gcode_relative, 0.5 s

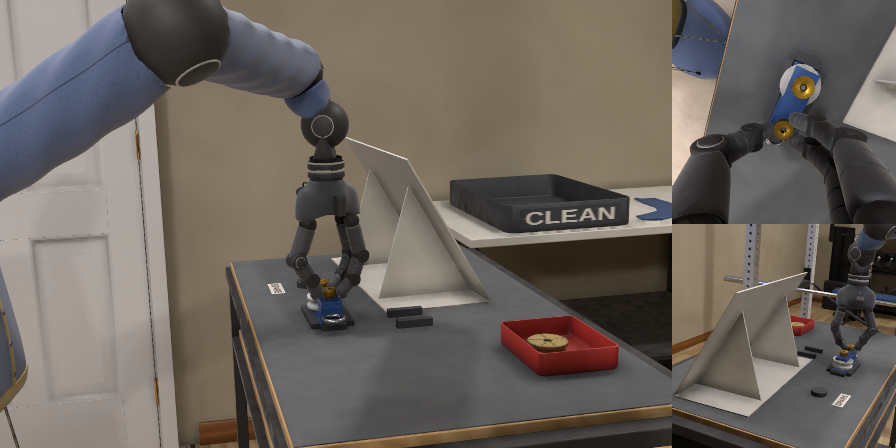R 711 59 86, -1 0 -100, 87 49 0, 18, tips 0 -25 176, 15 16 178, -15 15 178. Camera 721 -1333 464, 0 98 -20, 100 -1 -3

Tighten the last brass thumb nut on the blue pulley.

G91 G1 X0.1 Y-0.1 Z-0.8 A-0.1 B-0.3 C21.3 S25.8
M100 (thumb) 0.0 -6.9 0.8
M100 (index) 0.0 5.6 0.7
M100 (middle) 0.0 8.4 1.6
